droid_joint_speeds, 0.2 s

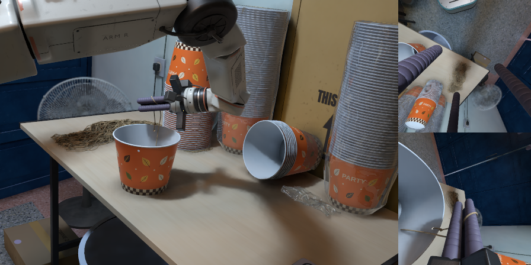R joints 123 58 15 76 54 -94 -35, 619 -376 205, 15 96 -24, -43 29 86, 8. L joints 156 -6 34 78 20 -94 63, 569 -38 438, 0 0 -100, 0 100 0, 116. Torso joints 644. Camera -442 -654 502, 94 10 -31, 14 -98 10

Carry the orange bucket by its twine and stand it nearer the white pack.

[0.53, 0.20, -0.27, 0.34, -0.24, 0.12, 0.08, 1.00, 0.00, 0.00, 0.00, 0.00, 0.00, 0.00, 0.00, 0.00, 0.000]
